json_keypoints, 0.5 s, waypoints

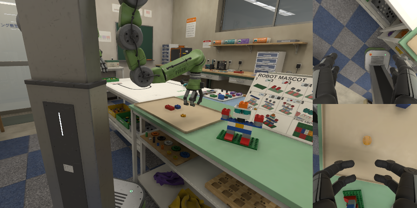R 272 -462 89, -2 0 -100, 91 -41 -1, 42, tips 19 -29 131, 18 29 131, -18 28 130, -18 -28 130. L 397 230 241, 0 0 -100, 0 -100 0, 126, tips 18 74 147, 18 -74 147, -18 -74 147, -18 74 147. Base. Camera -630 -495 369, 92 25 -30, 27 -96 1
{"right": {"points": [273.7, -462.1, 209.2, 243.3, -449.5, 89.7, 300.1, -475.1, 88.8], "thumb": [18.6, -29.2, 131.1], "index": [18.4, 29.1, 131.0], "middle": [-18.4, 28.3, 130.2], "ring": [-18.4, -28.4, 130.3]}, "left": {"points": [397.5, 229.7, 361.4, 397.3, 156.9, 241.2, 397.4, 303.0, 241.5], "thumb": [18.4, 74.0, 146.6], "index": [18.4, -74.1, 146.5], "middle": [-18.4, -74.1, 146.5], "ring": [-18.4, 74.1, 146.5]}, "base": [0.0, 0.0, 0.000]}

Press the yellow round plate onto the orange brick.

{"right": {"points": [297.8, -426.0, 180.5, 269.2, -412.7, 60.6, 325.9, -439.2, 60.5], "thumb": [18.6, -29.1, 130.4], "index": [18.4, 29.0, 131.0], "middle": [-18.4, 28.6, 130.3], "ring": [-18.4, -28.4, 130.4]}, "left": {"points": [397.2, 229.9, 361.3, 397.1, 157.0, 241.3, 397.3, 303.1, 241.4]}}
